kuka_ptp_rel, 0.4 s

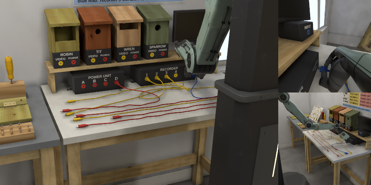R joints 18 32 57 -35 -57 97, 763 -313 33, 50 -3 -87, -7 -100 0, 6, tips 22 38 128, 24 73 131, 8 54 76, -14 51 68. Torso joints 673. Base. Camera -778 624 630, 86 -35 -36, -38 -93 1

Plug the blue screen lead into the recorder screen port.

PTP_REL {A1 -0.02, A2 0.06, A3 -0.18, A4 -0.06, A5 0.09, A6 0.11}
GRIP(0.0)
